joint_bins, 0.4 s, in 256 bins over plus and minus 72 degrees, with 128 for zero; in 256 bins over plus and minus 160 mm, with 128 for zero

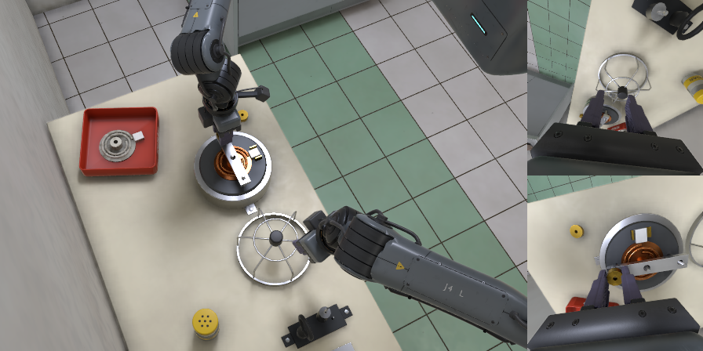R joints 54 30 -83 86 -75 -29 139, 434 -147 104, 0 0 -100, -1 100 0, 25. L joints 52 54 -82 114 -56 -21 62, 381 168 168, 9 -33 -94, 96 28 0, 39. Torso joints 771. Base. Camera 642 432 1219, -20 -37 -91, -91 41 4

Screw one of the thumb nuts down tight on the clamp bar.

124 128 134 127 125 125 159 110 128 128 128 128 128 128 128 105 128 128 128 128
